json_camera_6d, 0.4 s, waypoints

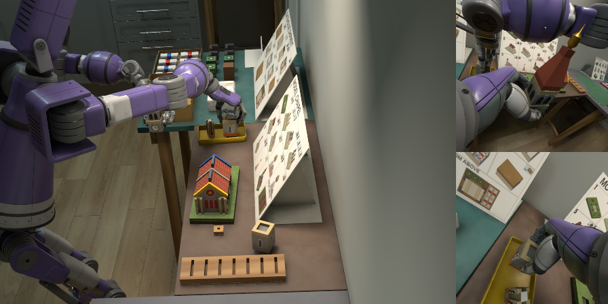R 12 -114 2100, 6 84 54, 99 0 -11, 44, tips 15 13 125, 24 71 125, 6 71 125, -9 33 67. L -235 -99 1980, -3 94 -35, -99 0 11, 38, tips 14 -18 124, 24 -71 125, 6 -72 125, -9 -34 67. Base. Camera 1166, -7 -82 -57
{"right": {"position": [0.012, -0.114, 2.100], "rotation": [0.091, -0.548, 0.831, 0.994, 0.000, -0.109], "gripper": 0.044, "thumb": [0.015, 0.013, 0.125], "index": [0.024, 0.071, 0.125], "middle": [0.006, 0.071, 0.125], "ring": [-0.009, 0.033, 0.067]}, "left": {"position": [-0.235, -0.099, 1.980], "rotation": [-0.105, -0.350, -0.931, -0.994, 0.005, 0.110], "gripper": 0.038, "thumb": [0.014, -0.018, 0.124], "index": [0.024, -0.071, 0.125], "middle": [0.006, -0.072, 0.125], "ring": [-0.009, -0.034, 0.067]}, "base": [0.000, 0.000, 0.000]}

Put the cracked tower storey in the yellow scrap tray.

{"right": {"position": [0.012, -0.116, 2.099], "rotation": [0.091, -0.549, 0.831, 0.994, -0.001, -0.110], "gripper": 0.049, "thumb": [0.015, 0.010, 0.125], "index": [0.024, 0.075, 0.125], "middle": [0.006, 0.075, 0.126], "ring": [-0.010, 0.033, 0.067]}, "left": {"position": [-0.235, -0.099, 1.981], "rotation": [-0.097, -0.342, -0.935, -0.995, 0.007, 0.101], "gripper": 0.024, "thumb": [0.017, -0.046, 0.117], "index": [0.022, -0.057, 0.122], "middle": [0.006, -0.060, 0.121], "ring": [-0.009, -0.034, 0.067]}, "base": [0.000, 0.000, 0.000]}
